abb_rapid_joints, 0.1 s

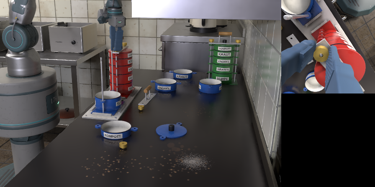R joints 2 11 114 4 57 -36, 471 -1 238, -4 5 -100, -53 84 6, 23. Torso joints 19. Base. Camera 770 -1426 505, -12 94 -32, 99 13 0
MoveAbsJ [1.8,11.3,113.7,3.5,57.1,-36.1], vmax, fine, tool0;
g_MoveTo 22.9;
Set_torso [18.6];
Set_base [0.0,0.0,0.0];

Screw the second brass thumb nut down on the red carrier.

MoveAbsJ [1.9,11.2,113.8,3.9,57.4,-40.7], vmax, fine, tool0;
g_MoveTo 33.0;
Set_base [0.0,0.2,0.0];
